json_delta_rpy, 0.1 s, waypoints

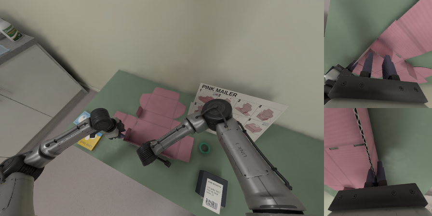R 298 53 46, 17 -6 -98, -93 33 -18, 2. L 383 227 115, -10 -20 -98, 98 16 -13, 26. Base. Head 0 62. Camera 225 0 713, 47 0 -88, 0 -100 0

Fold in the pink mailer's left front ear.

{"right": {"position": {"x": -0.1, "y": -0.6, "z": -1.3}, "rotation": {"roll": 0.3, "pitch": 0.2, "yaw": -0.1}, "grip": 0.01}, "left": {"position": {"x": -27.3, "y": -27.1, "z": -2.8}, "rotation": {"roll": 5.6, "pitch": -8.3, "yaw": -14.4}}, "base": {"forward": -0.1, "left": 0.0, "turn_left": 0.0}, "head": {"pan": 0.2, "tilt": 0.0}}
